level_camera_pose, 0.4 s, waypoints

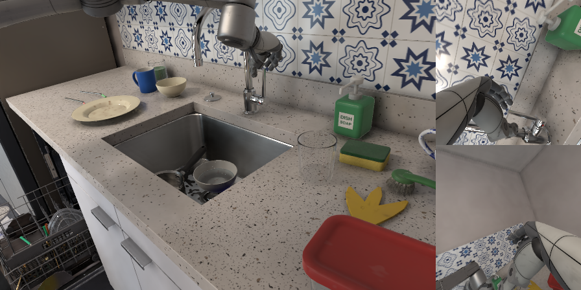R -226 -73 487, 54 41 74, 83 -42 -38, 104, tips 9 -10 133, 25 112 135, 7 113 135, -11 113 131. L 102 252 908, -12 79 59, -83 24 -50, 38, tips 14 -24 134, 25 -78 135, 7 -78 135, -11 -78 131. Camera 1345, -5 47 88, 99 11 0
R443482372554541574583458462104t500500500i500500500m500500500r500500500 L526563477488579559417524450038t500500500i500500500m500500500r500500500

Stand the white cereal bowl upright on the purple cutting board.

R444482372 L512563465480590539447523419038t499500500i500501500
